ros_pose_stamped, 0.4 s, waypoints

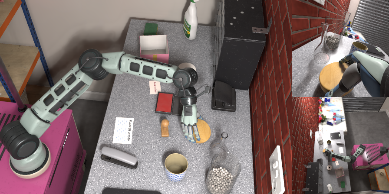R 1025 4 959, 42 -10 -90, -14 -99 5, 81, tips 14 -13 102, 18 80 107, 3 93 105, -11 89 102, -23 83 88. Camera 928 -736 2094, -9 61 -79, 99 15 -1
pose: {position: {x: 1.0251, y: 0.0038, z: 0.9590}, orientation: {x: 0.973, y: -0.061, z: 0.220, w: 0.040}}
gripper: {position: 0.0806}
thumb: {thumb_x: 0.0137, thumb_y: -0.0132, thumb_z: 0.1017}
index: {index_x: 0.0182, index_y: 0.0798, index_z: 0.1067}
middle: {middle_x: 0.0026, middle_y: 0.0928, middle_z: 0.1050}
ring: {ring_x: -0.0111, ring_y: 0.0886, ring_z: 0.1018}
little: {little_x: -0.0234, little_y: 0.0830, little_z: 0.0883}

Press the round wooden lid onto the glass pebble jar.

pose: {position: {x: 1.0266, y: -0.0061, z: 1.0090}, orientation: {x: 0.967, y: -0.022, z: 0.251, w: 0.041}}
gripper: {position: 0.0738}
thumb: {thumb_x: 0.0117, thumb_y: -0.0080, thumb_z: 0.1028}
index: {index_x: 0.0177, index_y: 0.0834, index_z: 0.1056}
middle: {middle_x: 0.0036, middle_y: 0.0838, middle_z: 0.1060}
ring: {ring_x: -0.0101, ring_y: 0.0841, ring_z: 0.1028}
little: {little_x: -0.0234, little_y: 0.0835, little_z: 0.0883}
